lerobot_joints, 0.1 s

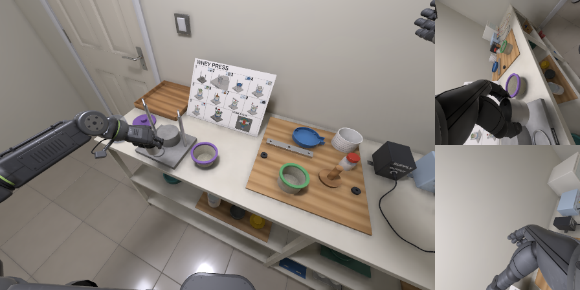R joints 0 123 25 129 -129 63 14, 519 -308 1444, 96 29 0, 28 -90 -33, 81, tips 13 -10 103, 18 89 104, 3 90 105, -11 90 102, -24 88 86. L joints 45 65 -50 101 98 -53 -71, 525 268 1023, 39 0 -92, -9 100 -4, 41, tips 14 -12 105, 20 -66 105, 5 -66 105, -9 -36 47, -18 -35 43. Torso joints 826. Base. Camera 132 9 1494, 66 3 -75, 5 -100 0
{"right_j1.pos": 0.3, "right_j2.pos": 123.1, "right_j3.pos": 24.7, "right_j4.pos": 128.6, "right_j5.pos": -129.0, "right_j6.pos": 62.9, "right_j7.pos": 14.1, "right_grip.pos": 100, "right_thumb_x.pos": 12.5, "right_thumb_y.pos": -10.4, "right_thumb_z.pos": 103.3, "right_index_x.pos": 17.8, "right_index_y.pos": 89.0, "right_index_z.pos": 104.3, "right_middle_x.pos": 3.3, "right_middle_y.pos": 89.6, "right_middle_z.pos": 105.3, "right_ring_x.pos": -10.6, "right_ring_y.pos": 89.9, "right_ring_z.pos": 102.2, "right_little_x.pos": -23.6, "right_little_y.pos": 87.9, "right_little_z.pos": 85.8, "left_j1.pos": 44.8, "left_j2.pos": 65.4, "left_j3.pos": -50.2, "left_j4.pos": 101.0, "left_j5.pos": 97.9, "left_j6.pos": -52.9, "left_j7.pos": -71.5, "left_grip.pos": 51, "left_thumb_x.pos": 13.6, "left_thumb_y.pos": -12.2, "left_thumb_z.pos": 104.5, "left_index_x.pos": 20.1, "left_index_y.pos": -66.4, "left_index_z.pos": 105.3, "left_middle_x.pos": 5.4, "left_middle_y.pos": -66.2, "left_middle_z.pos": 105.2, "left_ring_x.pos": -8.7, "left_ring_y.pos": -36.1, "left_ring_z.pos": 47.1, "left_little_x.pos": -18.3, "left_little_y.pos": -34.8, "left_little_z.pos": 42.8, "t1.pos": 826.4, "forward.pos": 0.0, "left.pos": 0.0, "turn_left.pos": 0.0}

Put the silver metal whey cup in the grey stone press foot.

{"right_j1.pos": 0.4, "right_j2.pos": 122.8, "right_j3.pos": 24.4, "right_j4.pos": 128.5, "right_j5.pos": -129.1, "right_j6.pos": 62.7, "right_j7.pos": 13.9, "right_grip.pos": 100, "right_thumb_x.pos": 12.5, "right_thumb_y.pos": -10.3, "right_thumb_z.pos": 103.3, "right_index_x.pos": 17.8, "right_index_y.pos": 89.0, "right_index_z.pos": 104.3, "right_middle_x.pos": 3.3, "right_middle_y.pos": 89.6, "right_middle_z.pos": 105.3, "right_ring_x.pos": -10.6, "right_ring_y.pos": 89.9, "right_ring_z.pos": 102.2, "right_little_x.pos": -23.6, "right_little_y.pos": 87.8, "right_little_z.pos": 85.8, "left_j1.pos": 45.0, "left_j2.pos": 65.2, "left_j3.pos": -50.3, "left_j4.pos": 101.1, "left_j5.pos": 97.5, "left_j6.pos": -53.0, "left_j7.pos": -71.1, "left_grip.pos": 33, "left_thumb_x.pos": 14.5, "left_thumb_y.pos": -26.2, "left_thumb_z.pos": 102.5, "left_index_x.pos": 18.9, "left_index_y.pos": -59.6, "left_index_z.pos": 105.0, "left_middle_x.pos": 5.3, "left_middle_y.pos": -58.6, "left_middle_z.pos": 103.7, "left_ring_x.pos": -9.0, "left_ring_y.pos": -35.5, "left_ring_z.pos": 46.8, "left_little_x.pos": -17.9, "left_little_y.pos": -34.8, "left_little_z.pos": 42.7, "t1.pos": 826.4, "forward.pos": -0.2, "left.pos": 6.3, "turn_left.pos": 1.2}
